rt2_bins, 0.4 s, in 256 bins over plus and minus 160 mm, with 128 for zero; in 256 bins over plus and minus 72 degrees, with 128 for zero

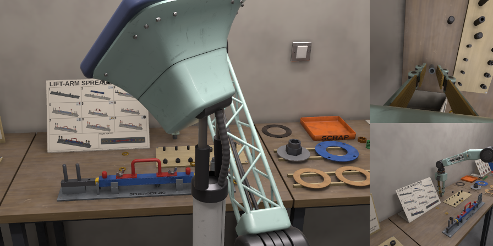R 989 -325 45, 0 0 -100, -88 47 0, 37. Base. Camera -490 549 869, 77 -48 -42, -53 -85 0

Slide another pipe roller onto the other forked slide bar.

0 128 128 124 128 128 128 201 128 128 128
